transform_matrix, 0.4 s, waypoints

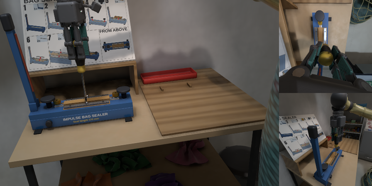R 769 -5 247, 0 -1 -100, -59 80 -1, 31. Base. Camera 80 422 435, 66 -64 -40, -72 -69 -7
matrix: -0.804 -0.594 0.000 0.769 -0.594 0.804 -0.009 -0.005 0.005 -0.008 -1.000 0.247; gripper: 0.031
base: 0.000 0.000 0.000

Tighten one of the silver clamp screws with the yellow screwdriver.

matrix: -0.861 -0.509 -0.001 0.769 -0.509 0.861 -0.008 -0.006 0.005 -0.007 -1.000 0.237; gripper: 0.000
base: 0.000 0.000 -0.001
